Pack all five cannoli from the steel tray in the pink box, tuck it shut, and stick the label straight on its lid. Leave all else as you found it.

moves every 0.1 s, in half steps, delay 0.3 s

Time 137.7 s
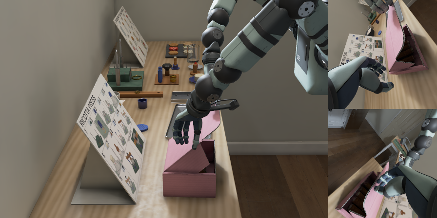C523 R539637590500600500492500400006t513530605i518549605m503549606r489549602e563549668 L515650545498599485550488414037t512485605i518436606m503435605r489435602e574546517

L476498519481480476500t500501500i500499500
L475498521480480478500t500503500i500498500m500497500r500497500
L476500519480480478500t500501500r500498500
Ri500500501 L477500517480480478500t500503500i500497500m500497500r500497500
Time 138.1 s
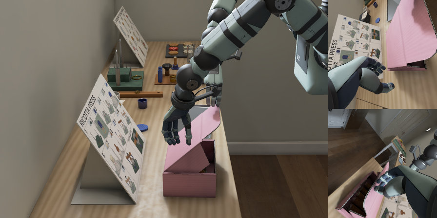C523 R539637590500600500492500400006t513530605i518549605m503549606r489549602e563549668 L509650549522593471559464428042t513488605i518433606m503433605r489433602e564546535

L477500517482480479500i500499500r500499500
L479500522484480479500t500504500i500497500m500498500r500497500
L482504526484478479500t500502500i500499500r500499500
L488510534487474483500t500503500i500497500m500497500r500497500
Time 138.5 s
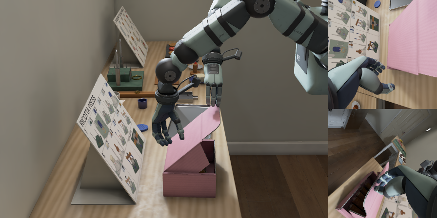C523 R539637591500600500492500400006t513530605i518549606m503549606r489549602e563549668 L504650552542583463561444445047t513490605i518431606m503430605r489430602e557553548

L494514540491472488500t500506500i500494500m500494500r500494500
Ri500500499 L498518548495470492500t500509500i500491500m500492500r500491500
L504524554496466494500t500511500i500490500m500490500r500490500
L509526558499466497500t500511499i500492500m500489500r500490500
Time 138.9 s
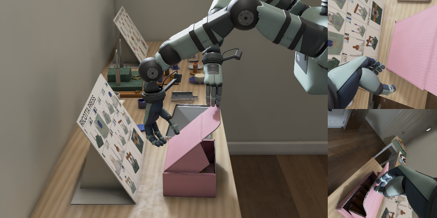C523 R539637591500600500492500400006t513530605i518548606m503549606r489549602e563549668 L501652560560572465562431462055t512494605i518427606m503426605r489426602e552563557

L508528560501464498500t500509499i500491499m500490500r501493500
L507528562500464500500t500506499r501494500
L509528563498464499500r500496500
L510520544499474497500
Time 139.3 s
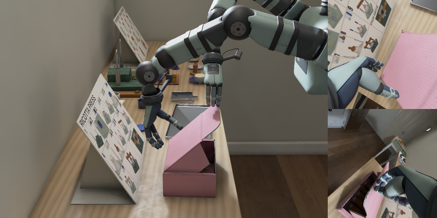C523 R539637591500600500492500400006t513530605i518548605m503549606r489549602e563549668 L502657573569570481567428481080t512508604i518414605m503413606r489414602e549571562

L508508520
L503500503
L503498499501500503500
hold
